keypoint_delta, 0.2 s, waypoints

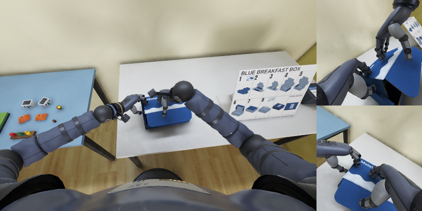R 16 566 337, -18 96 -21, -19 18 97, 77, tips 15 1 124, 21 93 126, 4 93 126, -13 93 122, -27 94 108. L -77 607 361, 49 86 12, -37 33 -87, 36, tips 15 -23 124, 21 -73 125, 4 -75 125, -12 -71 122, -28 -72 110. Base. Head 0 58. Camera 726, 0 85 53, 100 0 0

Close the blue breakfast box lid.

R500508498501500494498500511t500496500i500504500m500504500r500504500l500504499 L500501500494505486507494515t500509501i500492500m499494500r500490500l500490500 B500500500
